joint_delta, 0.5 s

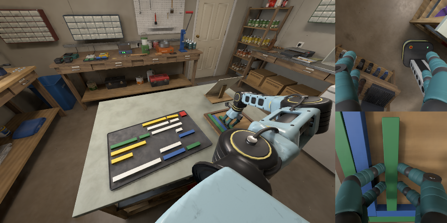R joints 84 114 -114 71 103 -63 73, 148 -716 42, 0 0 -100, -51 -86 0, 16, tips 19 -16 130, 19 17 131, -19 17 131, -19 -16 131. L joints 71 82 -46 107 -85 115 -64, 393 410 304, 0 0 -100, 0 -100 0, 112, tips 19 66 131, 19 -66 131, -19 -66 131, -19 66 131. Torso joints 727. Base. Head -47 42. Camera 108 -63 614, 50 -55 -67, -73 -68 0

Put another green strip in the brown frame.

R499501499503498504502509t500495500i500505500m500505500r500495500 B500500500
